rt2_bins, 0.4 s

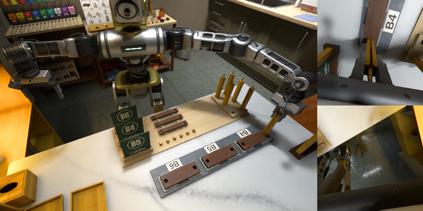R 250 -400 1032, 0 0 -100, 0 -100 0, 110. L 443 620 919, 0 0 -100, -97 -25 0, 20. Base. Camera 854 4 1512, -70 10 -71, 16 99 -1

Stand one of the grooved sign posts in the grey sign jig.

0 128 128 128 128 128 128 0 128 128 126 128 128 128 254 128 128 128
